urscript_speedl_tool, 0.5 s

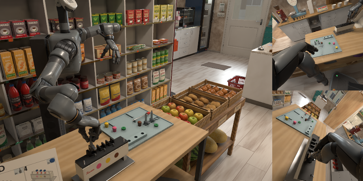R -197 555 770, 0 100 2, 82 -1 57, 4, tips 16 36 123, 24 57 125, 6 55 124, -14 43 56. L -194 396 1465, -34 92 -18, -80 -19 56, 96, tips 17 13 122, 29 -106 123, 6 -107 125, -18 -107 121. Base. Camera 1616, 0 40 92, 100 0 0

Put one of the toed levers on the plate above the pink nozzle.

speedl(in_tool([0.000, 0.000, 0.025, 0.00, 0.00, 0.00]), a=5) # right
rq_move(255) # right
set_thumb([0.000, 0.000, 0.000]) # right
set_index([0.000, 0.000, 0.000]) # right
set_middle([0.000, 0.000, 0.000]) # right
set_ring([0.000, 0.000, 0.000]) # right
speedl(in_tool([0.000, 0.000, 0.000, 0.00, 0.00, 0.00]), a=5) # left
rq_move(0) # left
set_thumb([0.000, 0.000, 0.000]) # left
set_index([0.000, 0.000, 0.000]) # left
set_middle([0.000, 0.000, 0.000]) # left
set_ring([0.000, 0.000, 0.000]) # left
set_base([0.000, 0.000, 0.000])
